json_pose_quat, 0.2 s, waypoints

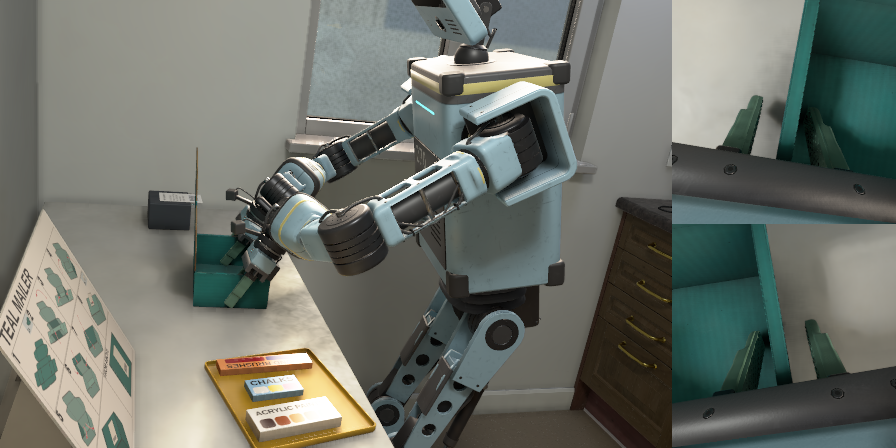R 508 -145 26, 54 -6 -84, 12 -98 15, 42. L 486 94 26, 52 16 -84, 8 -99 -14, 42. Base. Camera 479 1392 636, -14 -94 -31, -99 10 13
{"right": {"position": [0.508, -0.145, 0.026], "rotation": [0.055, 0.956, 0.077, 0.279], "gripper": 0.042}, "left": {"position": [0.486, 0.094, 0.026], "rotation": [0.080, -0.958, -0.019, -0.273], "gripper": 0.042}, "base": [0.000, 0.000, 0.000]}

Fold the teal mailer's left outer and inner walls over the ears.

{"right": {"position": [0.512, -0.147, 0.012], "rotation": [0.079, 0.949, 0.078, 0.294]}, "left": {"position": [0.488, 0.100, 0.010], "rotation": [0.111, -0.952, -0.015, -0.285]}, "base": [0.000, 0.000, -0.001]}
